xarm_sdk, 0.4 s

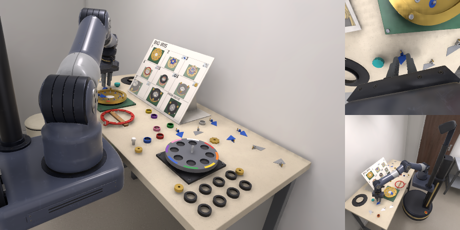R 417 578 30, -3 12 -99, -98 -22 0, 21. Base. Camera -108 -571 468, 59 68 -43, 78 -62 9
arm.set_servo_cartesian([417.1, 578.0, 29.7, 179.7, 7.0, -77.3])
arm.set_gripper_position(166)
base.move(0.0, 0.0, 0.0)

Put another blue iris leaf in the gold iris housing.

arm.set_servo_cartesian([417.1, 577.6, 14.7, 179.7, 7.0, -77.3])
base.move(0.1, 0.0, 0.0)
